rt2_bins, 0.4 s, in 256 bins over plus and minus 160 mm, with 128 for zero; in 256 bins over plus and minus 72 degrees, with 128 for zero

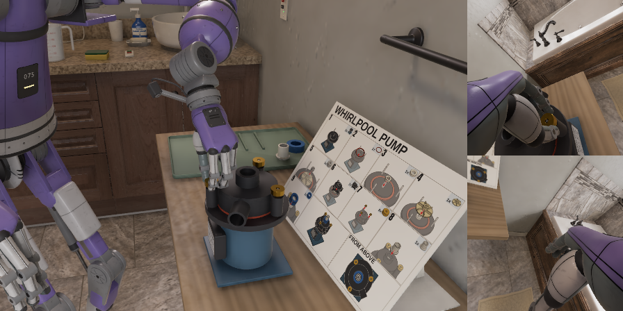R 391 -344 222, 0 0 -100, 100 0 0, 96, tips 15 -12 123, 21 106 124, 4 106 125, -13 107 122. L 489 13 201, 0 0 -100, -82 57 0, 17, tips 19 -30 124, 23 -62 125, 6 -60 124, -10 -40 63. Base. Camera 828 -572 596, -40 80 -45, 89 45 1

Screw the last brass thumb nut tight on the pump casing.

0 128 128 128 128 128 128 0 128 128 128 128 128 128 128 128 128 128 128 128 127 128 128 128 129 94 254 126 125 126 128 131 127 128 129 128 128 127 125 128 128 128
